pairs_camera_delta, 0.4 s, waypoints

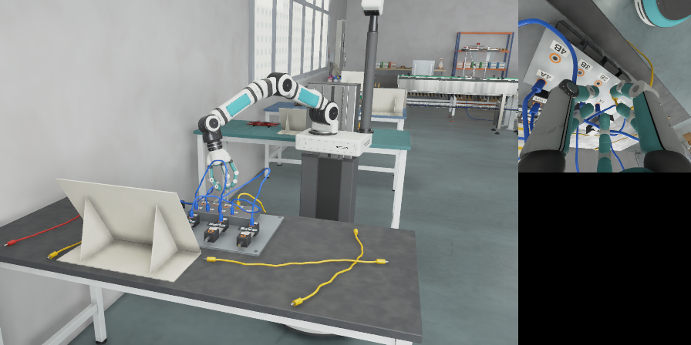R -137 53 1737, 23 96 13, 83 -13 -55, 40, tips 0 -27 146, 26 -8 146, 16 22 146, -17 24 146, -25 -8 145. Base. Camera 1499, 1 -96 -29

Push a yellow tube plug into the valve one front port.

position x=-4 y=-89 z=+27 rotation rx=+0.1 ry=+0.0 rz=-0.1 grip=+1 thumb thumb_x=+0 thumb_y=-1 thumb_z=+1 index index_x=+1 index_y=-1 index_z=+1 middle middle_x=+0 middle_y=+1 middle_z=+1 ring ring_x=+0 ring_y=-1 ring_z=+1 little little_x=-2 little_y=+0 little_z=+1 | base forward=+0 left=+0 turn_left=+0.0
